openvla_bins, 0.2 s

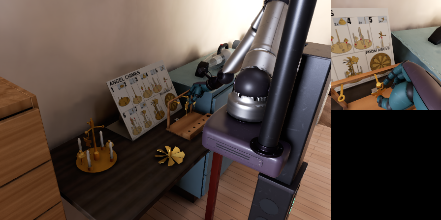R 123 -51 1334, -53 79 31, -22 -48 85, 16, tips 15 25 124, 15 68 126, 6 44 74, -10 40 66, -21 39 60. Base. Camera 740, 2 -87 -49

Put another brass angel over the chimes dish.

124 134 130 128 128 128 42 128 128 128 128 128 128 128 128 128 128 128 128 128 128 128 128 128 128
